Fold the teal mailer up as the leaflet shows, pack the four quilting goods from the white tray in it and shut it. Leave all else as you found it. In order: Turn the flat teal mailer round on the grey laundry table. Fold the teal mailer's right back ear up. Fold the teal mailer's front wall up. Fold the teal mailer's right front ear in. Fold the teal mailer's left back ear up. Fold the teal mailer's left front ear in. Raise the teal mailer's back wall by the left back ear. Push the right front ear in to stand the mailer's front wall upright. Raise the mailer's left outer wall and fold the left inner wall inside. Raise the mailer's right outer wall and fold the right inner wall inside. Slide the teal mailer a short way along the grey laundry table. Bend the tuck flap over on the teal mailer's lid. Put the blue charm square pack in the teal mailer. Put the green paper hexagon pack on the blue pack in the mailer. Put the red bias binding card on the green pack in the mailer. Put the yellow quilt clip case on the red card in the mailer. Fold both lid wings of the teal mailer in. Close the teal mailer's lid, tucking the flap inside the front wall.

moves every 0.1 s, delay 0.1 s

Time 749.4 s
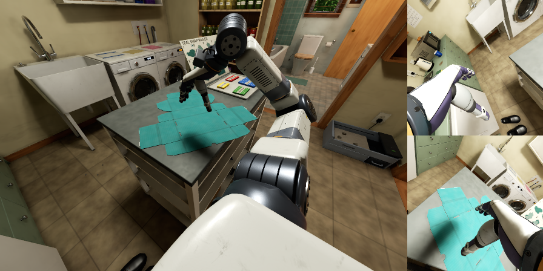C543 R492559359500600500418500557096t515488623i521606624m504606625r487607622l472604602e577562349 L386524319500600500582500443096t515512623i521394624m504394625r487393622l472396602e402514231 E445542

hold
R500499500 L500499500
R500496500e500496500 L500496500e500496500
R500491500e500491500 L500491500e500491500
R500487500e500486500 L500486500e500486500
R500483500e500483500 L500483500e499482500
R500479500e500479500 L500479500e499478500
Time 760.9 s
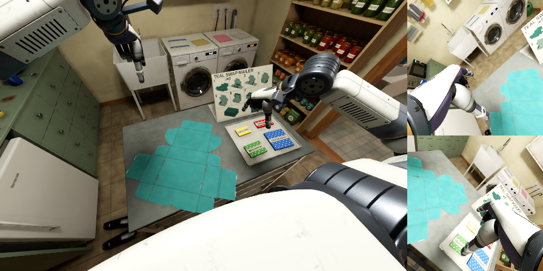C553 R548594343504600496441506581071t515488623i515605624m506543574r490540567l478539559e629566286 L449559363499600496521496402072t515512623i516395624m506456575r490460566l478461560e397532284 E477553

R478554499499491499500 L495556492498508499500
R479553499499491499500 L496555492498508500500
R479554499499491499500 L497555492498507500500e488527492
R480555500498491499500 L497556493498507500500
R479553500498491499500e455454562 L496555493499507499500
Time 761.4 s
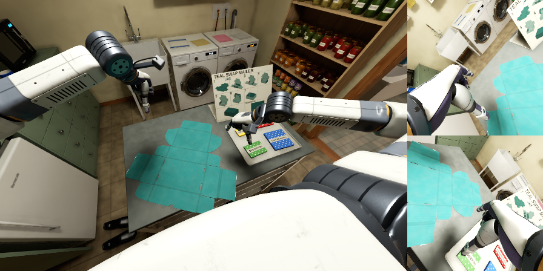C553 R537621343508600494429509570071t515488623i515605624m506543574r490540567l478539559e625550298 L447587359499600493508493401072t515512623i516395624m506456575r490460566l478461560e389548280 E477553

R478553499499490499500e447470562 L495555493499507499500
R481545498499491499500e453488549 L496546493499506500500
R487531498499494500500e468501530 L498531495499504500500
R492519500e474498521 L500519497499503500500
R494515499500498500500e472492520 L501514497500502500500
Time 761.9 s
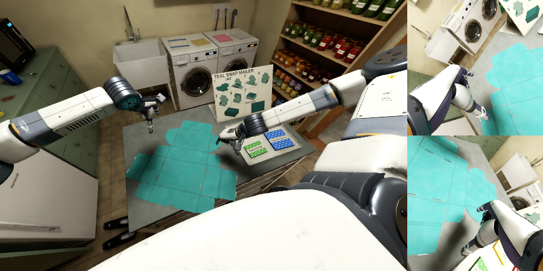C553 R529644341511599493420513558071t515488623i515605624m506543574r490540567l478539559e605538323 L445611355499600490498490400072t515512623i516395624m506456575r490460566l478461560e387560276 E477553

R494514500500497500500e464487522 L500515497500502500500
R493515500e457485523 L498516498500502500500
R493515501500498500500e446481524 L497516499499502500500
R495512499499498500500e450485519 L498524497499503499500
L498538495499505499500
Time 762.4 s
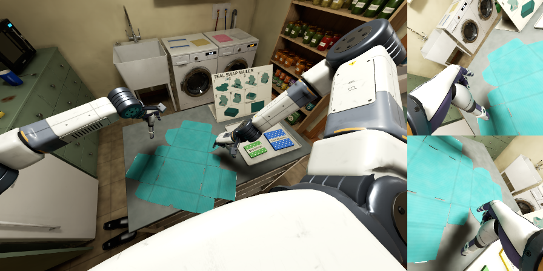C553 R525652341511599493418513555071t515488623i515605624m506543574r490540567l478539559e585532334 L445619354498599490494490401072t515512623i516395624m506456575r490460566l478461560e386563275 E477553

R499501499 L497550492499507500500
R500500499500500500500 L497555491499508500500
R500500500 L497553492499507500500e502523493
L496551493498506500500e504520495
L497541495499505500500e504516497
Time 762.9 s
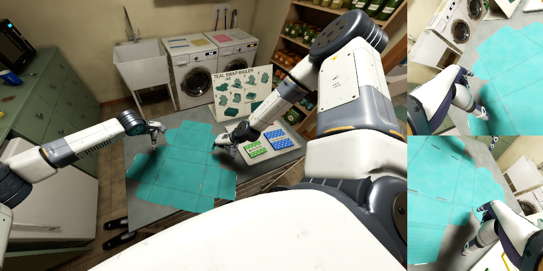C553 R524653341511599492417514554071t515488623i515605624m506543574r490540567l478539559e578530337 L443642351497599488483487402072t515512623i516395624m506456575r490460566l478461560e386575272 E477553

L498525497
L500509499500502500500
hold
hold
L500500500
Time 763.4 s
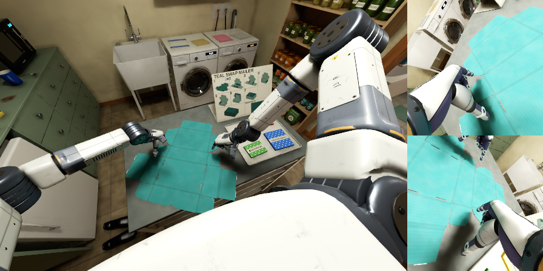C553 R524653341511599492417514554071t515488623i515605624m506543574r490540567l478539559e578530337 L442653350497599486478486404072t515512623i516395624m506456575r490460566l478461560e387579271 E477553

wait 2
R502499502
R507497506502502499500
R513493513504504499500
R520490519506506499500e520493490
R528487524508509498500e529493485
